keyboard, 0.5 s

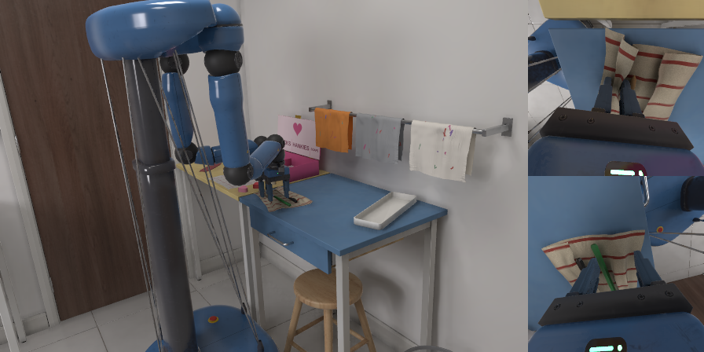R 18 594 1679, 0 100 0, -93 0 -37, 62. L -38 623 1806, 0 100 0, 93 0 36, 18. Base. Camera 1431, -2 29 96, 100 7 0

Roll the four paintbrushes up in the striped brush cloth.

L> f4
